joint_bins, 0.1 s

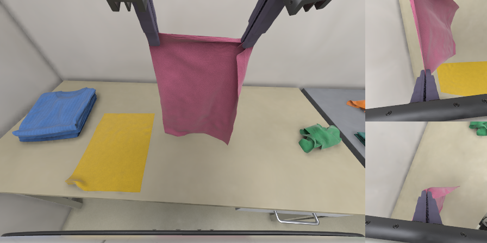R joints 130 37 -91 105 -82 94 145, 481 -149 1256, 51 -3 -86, -84 -22 -49, 3. L joints 150 20 -117 97 117 -71 -26, 492 66 1256, 51 -3 -86, -86 5 -51, 2. Torso joints 403. Base. Head 0 50. Camera 146 0 1368, 64 0 -77, 0 -100 0

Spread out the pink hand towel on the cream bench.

126 126 127 125 123 126 115 10 126 127 127 125 125 129 127 0 128 128 128 128 128 128
